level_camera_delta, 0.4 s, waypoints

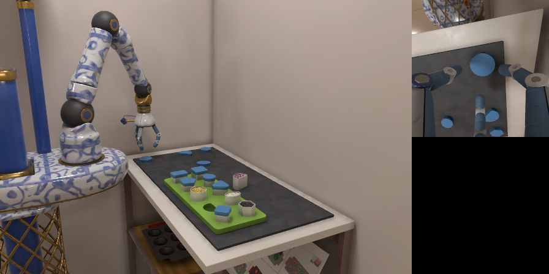R -270 457 1522, 0 100 -1, 23 1 97, 67, tips 0 -42 146, 36 21 147, -36 21 147. Base. Camera 542, 0 27 96, 100 0 0

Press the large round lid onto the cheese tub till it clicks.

R498508506501500500500t500500500m500500500 B500500500
